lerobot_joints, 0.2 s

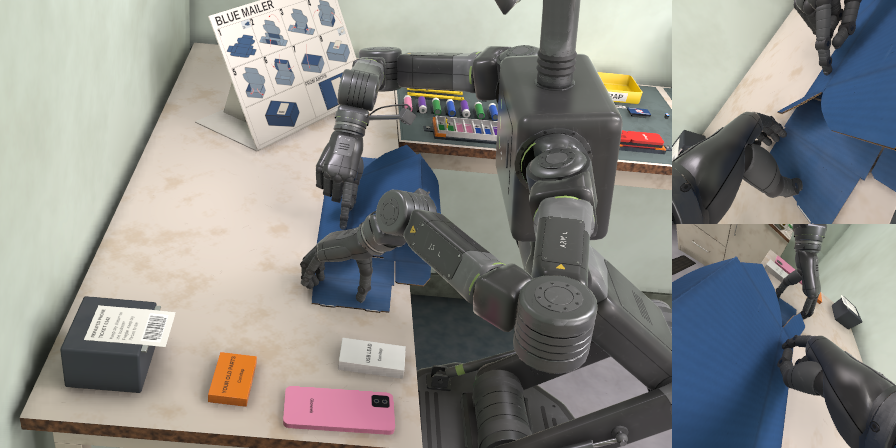R joints 82 30 -72 118 77 -67 5, 389 25 861, 1 0 -100, 19 98 0, 0, tips 32 78 95, 30 109 122, 6 40 64, -10 38 59, -22 38 55. L joints 77 82 -75 139 62 -56 36, 384 241 837, 1 1 -100, -88 47 -1, 69, tips 14 -5 124, 21 -88 125, 4 -89 125, -13 -89 122, -28 -91 109. Torso joints 190. Base. Camera 407 1360 1694, -1 -84 -55, -99 -5 9
{"right_j1.pos": 81.7, "right_j2.pos": 30.2, "right_j3.pos": -72.4, "right_j4.pos": 118.0, "right_j5.pos": 77.1, "right_j6.pos": -67.5, "right_j7.pos": 5.4, "right_grip.pos": 0, "right_thumb_x.pos": 32.1, "right_thumb_y.pos": 78.1, "right_thumb_z.pos": 94.8, "right_index_x.pos": 29.9, "right_index_y.pos": 108.6, "right_index_z.pos": 121.5, "right_middle_x.pos": 5.6, "right_middle_y.pos": 39.9, "right_middle_z.pos": 64.3, "right_ring_x.pos": -9.6, "right_ring_y.pos": 37.5, "right_ring_z.pos": 58.6, "right_little_x.pos": -22.2, "right_little_y.pos": 37.7, "right_little_z.pos": 54.9, "left_j1.pos": 76.9, "left_j2.pos": 82.0, "left_j3.pos": -74.8, "left_j4.pos": 139.2, "left_j5.pos": 62.0, "left_j6.pos": -56.4, "left_j7.pos": 35.7, "left_grip.pos": 71, "left_thumb_x.pos": 14.4, "left_thumb_y.pos": -4.9, "left_thumb_z.pos": 124.2, "left_index_x.pos": 20.9, "left_index_y.pos": -87.8, "left_index_z.pos": 124.9, "left_middle_x.pos": 4.0, "left_middle_y.pos": -89.0, "left_middle_z.pos": 125.1, "left_ring_x.pos": -12.6, "left_ring_y.pos": -88.8, "left_ring_z.pos": 121.8, "left_little_x.pos": -27.9, "left_little_y.pos": -90.6, "left_little_z.pos": 108.7, "t1.pos": 189.6, "forward.pos": 0.0, "left.pos": 0.0, "turn_left.pos": 0.0}

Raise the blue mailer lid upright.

{"right_j1.pos": 82.1, "right_j2.pos": 29.4, "right_j3.pos": -73.3, "right_j4.pos": 117.6, "right_j5.pos": 78.1, "right_j6.pos": -69.0, "right_j7.pos": 4.3, "right_grip.pos": 0, "right_thumb_x.pos": 32.7, "right_thumb_y.pos": 78.1, "right_thumb_z.pos": 95.1, "right_index_x.pos": 34.9, "right_index_y.pos": 93.2, "right_index_z.pos": 124.7, "right_middle_x.pos": 5.7, "right_middle_y.pos": 39.9, "right_middle_z.pos": 65.1, "right_ring_x.pos": -9.4, "right_ring_y.pos": 37.5, "right_ring_z.pos": 59.3, "right_little_x.pos": -22.1, "right_little_y.pos": 37.2, "right_little_z.pos": 55.1, "left_j1.pos": 75.6, "left_j2.pos": 81.4, "left_j3.pos": -76.0, "left_j4.pos": 138.6, "left_j5.pos": 60.4, "left_j6.pos": -56.3, "left_j7.pos": 37.0, "left_grip.pos": 70, "left_thumb_x.pos": 23.4, "left_thumb_y.pos": -10.8, "left_thumb_z.pos": 124.2, "left_index_x.pos": 20.9, "left_index_y.pos": -87.8, "left_index_z.pos": 124.9, "left_middle_x.pos": 1.0, "left_middle_y.pos": -97.4, "left_middle_z.pos": 127.2, "left_ring_x.pos": -12.6, "left_ring_y.pos": -89.4, "left_ring_z.pos": 121.8, "left_little_x.pos": -27.9, "left_little_y.pos": -91.3, "left_little_z.pos": 109.0, "t1.pos": 188.3, "forward.pos": -0.1, "left.pos": 0.0, "turn_left.pos": 0.0}
